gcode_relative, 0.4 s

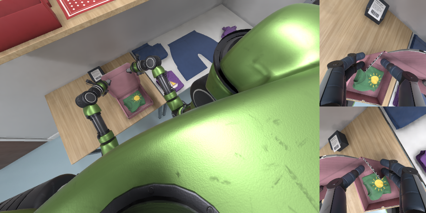R 581 -149 1044, 50 12 -86, -32 -90 -31, 36, tips 0 -27 145, 12 25 146, -12 26 146. L 579 74 1045, 50 -10 -86, 34 -89 30, 35, tips 0 27 146, 12 -26 146, -12 -25 146. Base. Camera 77 -30 1709, 26 -18 -95, -56 -83 0

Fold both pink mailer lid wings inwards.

T1 G91 G1 X-2.0 Y8.2 Z-0.5 A0.0 B-0.1 C-2.0 S35.7
T1 M100 (thumb) 0.0 1.1 0.5
T2 G91 G1 X-1.4 Y-8.2 Z0.2 A0.0 B0.1 C2.9 S35.5
